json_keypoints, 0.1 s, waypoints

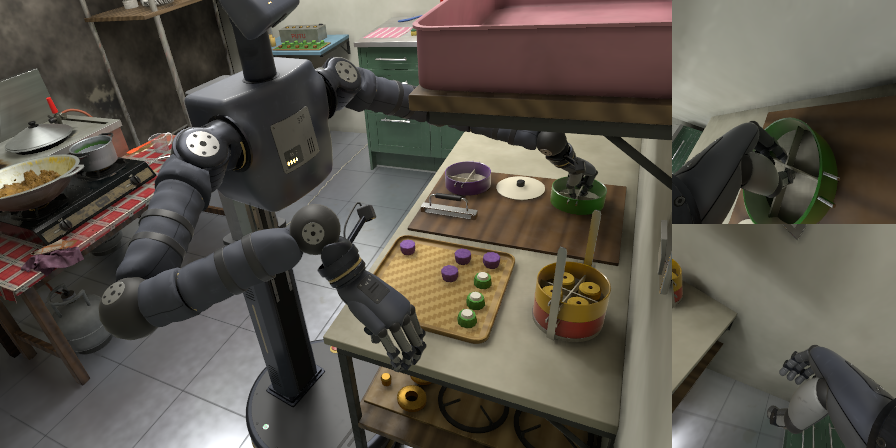R 539 -294 245, 0 0 -100, 100 0 0, 47, tips 15 16 124, 21 78 125, 4 79 125, -12 79 122, -28 81 109. L 590 593 35, -6 6 -100, -64 -77 -1, 0, tips 15 -35 124, 16 -56 126, 7 -44 71, -10 -41 62, -21 -39 56. Base. Camera 858 -731 833, -56 62 -55, 79 60 -14
{"right": {"points": [539.1, -294.3, 365.2, 505.3, -294.3, 245.2, 572.8, -294.3, 245.2], "thumb": [15.2, 15.9, 124.1], "index": [21.0, 78.0, 125.2], "middle": [4.0, 78.6, 125.1], "ring": [-12.4, 79.2, 121.7], "little": [-27.5, 80.7, 109.4]}, "left": {"points": [598.0, 585.8, 154.6, 583.9, 585.3, 35.0, 596.6, 600.8, 35.2], "thumb": [15.3, -35.4, 124.0], "index": [16.4, -56.4, 125.7], "middle": [6.7, -43.8, 70.7], "ring": [-9.8, -40.5, 62.4], "little": [-21.3, -39.2, 56.5]}, "base": [0.0, 0.0, 0.000]}

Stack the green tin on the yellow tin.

{"right": {"points": [538.8, -295.4, 365.5, 505.3, -295.4, 245.5, 572.2, -295.4, 245.5], "thumb": [15.3, 15.6, 124.1], "index": [21.0, 78.1, 125.2], "middle": [4.1, 78.6, 124.9], "ring": [-12.5, 79.0, 121.7], "little": [-27.5, 80.6, 109.4]}, "left": {"points": [621.9, 503.8, 244.6, 608.0, 503.4, 125.0, 620.7, 518.8, 125.2], "thumb": [16.1, -46.2, 120.5], "index": [17.3, -45.0, 121.7], "middle": [6.7, -44.0, 63.8], "ring": [-9.7, -42.2, 57.0], "little": [-21.3, -41.3, 51.9]}, "base": [0.3, 0.0, 0.000]}
